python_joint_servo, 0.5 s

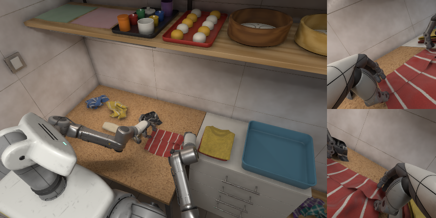R joints 13 20 -27 106 5 -50 35, 659 -154 832, 34 24 -91, 92 12 37, 33, tips 15 26 134, 26 75 136, 7 75 135, -11 43 71. L joints 47 43 -83 103 -13 -53 106, 650 65 832, 33 -24 -91, -92 11 -37, 32, tips 15 -26 134, 25 -75 136, 7 -75 136, -11 -44 71. Torso joints 748. Base. Camera -28 -374 1806, 64 33 -69, 41 -91 -5
right.servo_j([0.223, 0.355, -0.463, 1.851, 0.085, -0.865, 0.602])
right.gripper.move(0.033)
right.move_thumb(0.015, 0.026, 0.134)
right.move_index(0.026, 0.075, 0.136)
right.move_middle(0.007, 0.075, 0.135)
right.move_ring(-0.011, 0.043, 0.071)
left.servo_j([0.813, 0.752, -1.445, 1.802, -0.228, -0.918, 1.842])
left.gripper.move(0.032)
left.move_thumb(0.015, -0.026, 0.134)
left.move_index(0.025, -0.075, 0.136)
left.move_middle(0.007, -0.075, 0.136)
left.move_ring(-0.011, -0.044, 0.071)
torso.move(0.748)
base.move(0.000, 0.000, 0.000)

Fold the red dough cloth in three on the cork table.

right.servo_j([0.208, 0.366, -0.467, 1.903, 0.100, -0.920, 0.610])
right.gripper.move(0.048)
right.move_thumb(0.014, 0.019, 0.134)
right.move_index(0.026, 0.084, 0.136)
right.move_middle(0.007, 0.084, 0.135)
left.servo_j([0.810, 0.769, -1.449, 1.856, -0.203, -0.951, 1.827])
left.gripper.move(0.048)
left.move_thumb(0.014, -0.018, 0.134)
left.move_index(0.025, -0.083, 0.136)
left.move_middle(0.007, -0.084, 0.136)
